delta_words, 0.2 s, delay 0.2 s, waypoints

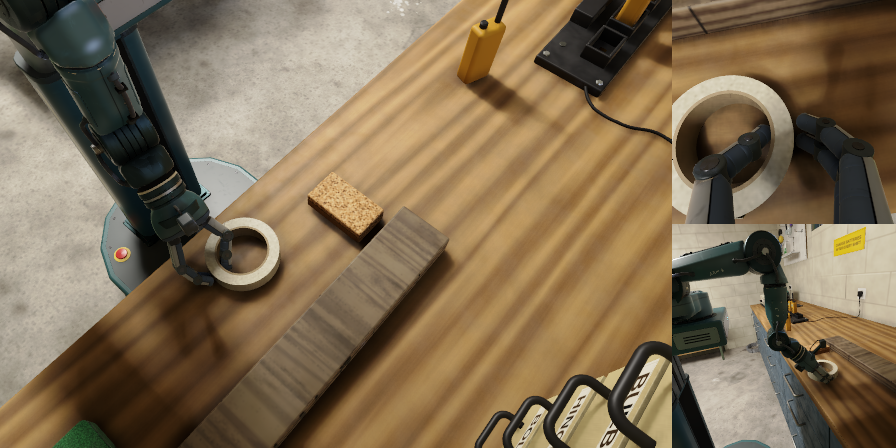R -163 693 294, 44 73 -52, -77 1 -64, 19, tips 0 -17 122, 10 17 123, -10 16 123. Camera 1595, 2 88 47, 100 -2 0

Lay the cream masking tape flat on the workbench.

R down 1 near 1 close 13t500511495i500492497m500492497
